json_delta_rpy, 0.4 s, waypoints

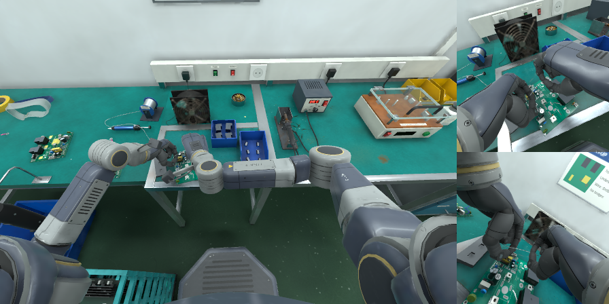R 499 131 78, 42 27 -86, 84 23 49, 0, tips 17 40 107, 19 50 108, 7 44 65, -10 41 58, -22 40 53. L 464 172 58, -8 -43 -90, -100 3 7, 0, tips 16 -42 107, 19 -51 108, 6 -44 65, -10 -42 57, -21 -41 52. Base. Head -2 54. Camera 106 -2 605, 58 -2 -81, -4 -100 0

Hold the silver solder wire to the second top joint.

{"right": {"position": {"x": -2.0, "y": -0.6, "z": -3.7}, "rotation": {"roll": 3.6, "pitch": 1.3, "yaw": -2.3}, "thumb": {"thumb_x": 0.0, "thumb_y": 5.4, "thumb_z": -3.3}, "index": {"index_x": 0.9, "index_y": -5.4, "index_z": -3.3}, "middle": {"middle_x": -0.1, "middle_y": -0.1, "middle_z": 0.1}, "ring": {"ring_x": -1.0, "ring_y": 2.2, "ring_z": -1.2}, "little": {"little_x": 0.3, "little_y": 0.1, "little_z": -0.3}}, "left": {"position": {"x": 0.1, "y": 0.0, "z": 0.0}, "thumb": {"thumb_x": 1.3, "thumb_y": -5.4, "thumb_z": -2.9}, "index": {"index_x": 0.1, "index_y": 4.2, "index_z": -2.3}, "middle": {"middle_x": -0.1, "middle_y": 0.0, "middle_z": -0.1}, "ring": {"ring_x": -0.5, "ring_y": 0.0, "ring_z": -0.1}, "little": {"little_x": 0.7, "little_y": 0.8, "little_z": 0.6}}, "base": {"forward": -0.1, "left": 0.0, "turn_left": 0.0}}
